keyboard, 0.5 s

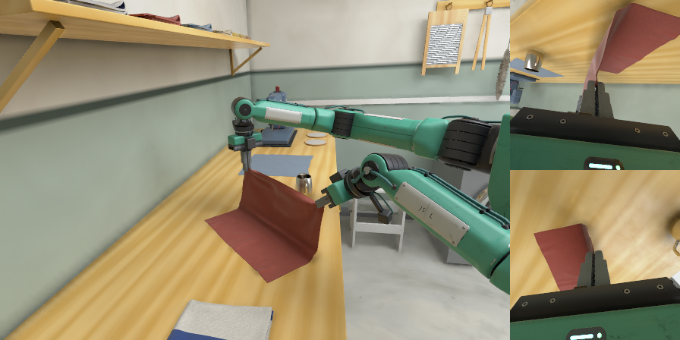R -49 357 1032, 0 100 -1, 85 0 53, 2. L 154 356 720, -47 62 63, -80 0 -60, 3. Camera 522, -2 34 94, 100 5 0

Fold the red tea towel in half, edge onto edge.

R> a48 f48 s26 x2 L> a49 f48 s27 k1 q2 z2
